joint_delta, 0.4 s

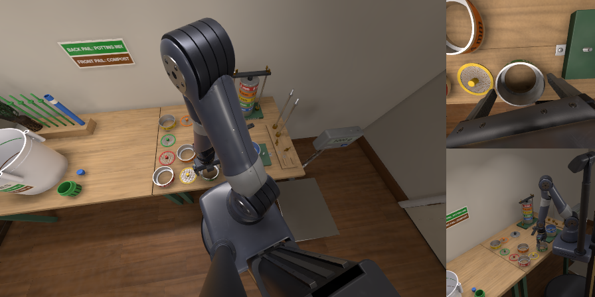R joints -21 37 131 0 13 22, 282 87 853, 0 0 -100, -1 -100 0, 110. Torso joints 547. Base. Head -23 61. Camera 1 129 1555, 45 -19 -87, -38 -92 0

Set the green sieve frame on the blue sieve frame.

R499563496494438507481 B500500500
